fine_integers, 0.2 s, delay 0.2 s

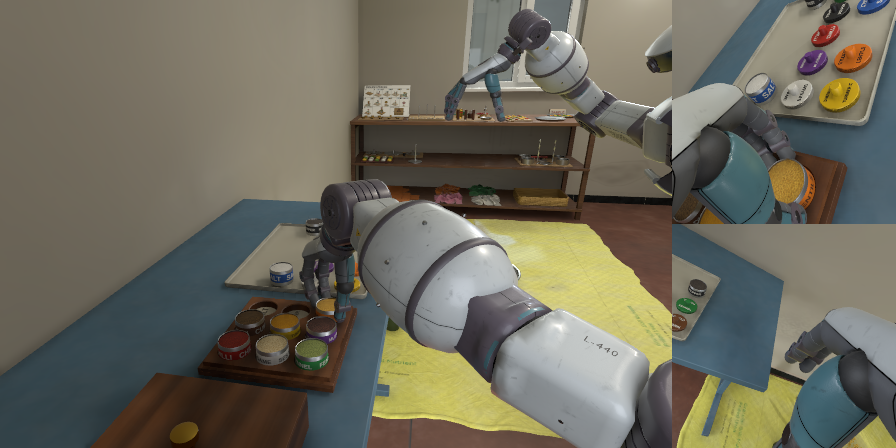R 591 -364 1117, 0 0 -100, 100 0 0, 119, tips 21 -14 152, 30 130 154, 6 130 155. L 741 329 846, 0 0 -100, -84 54 0, 44, tips 21 -25 153, 34 -90 155, 9 -90 155. Base. Camera 439 960 1265, 39 -85 -35, -91 -40 -2
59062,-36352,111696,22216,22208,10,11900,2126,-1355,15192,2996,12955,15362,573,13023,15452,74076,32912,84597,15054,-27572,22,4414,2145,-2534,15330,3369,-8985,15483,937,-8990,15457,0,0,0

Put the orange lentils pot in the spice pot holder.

59068,-36351,111705,22219,22203,15,11900,2124,-1353,15192,2996,12954,15362,572,13023,15453,74061,32912,84580,15051,-27571,11,4691,2145,-2434,15330,3369,-9085,15483,937,-9090,15457,-2,-2,-1
